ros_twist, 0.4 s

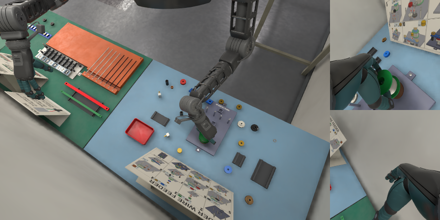R 405 -467 411, 0 0 -100, 100 0 0, 96, tips 15 -12 123, 21 106 124, 4 106 125, -13 107 122. L 491 155 64, -4 7 -100, -70 -71 -2, 22, tips 17 -21 107, 17 -72 107, 6 -45 63, -10 -43 56. Base. Camera 751 64 974, -40 -12 -91, -6 99 -10

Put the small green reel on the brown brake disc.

right_twist: {linear: {x: 0.000, y: 0.000, z: 0.000}, angular: {x: 0.00, y: 0.00, z: 0.00}}
right_gripper: {position: 0.096}
right_thumb: {thumb_x: 0.000, thumb_y: 0.000, thumb_z: 0.000}
right_index: {index_x: 0.000, index_y: 0.000, index_z: 0.000}
right_middle: {middle_x: 0.000, middle_y: 0.000, middle_z: 0.000}
right_ring: {ring_x: 0.000, ring_y: 0.000, ring_z: 0.000}
left_twist: {linear: {x: 0.000, y: 0.000, z: -0.023}, angular: {x: 0.00, y: 0.00, z: 0.00}}
left_gripper: {position: 0.007}
left_thumb: {thumb_x: 0.000, thumb_y: 0.000, thumb_z: 0.000}
left_index: {index_x: 0.000, index_y: 0.000, index_z: 0.000}
left_middle: {middle_x: 0.000, middle_y: 0.000, middle_z: 0.000}
left_ring: {ring_x: 0.000, ring_y: 0.000, ring_z: 0.000}
cmd_vel: {linear: {x: 0.000, y: 0.000}, angular: {z: 0.000}}
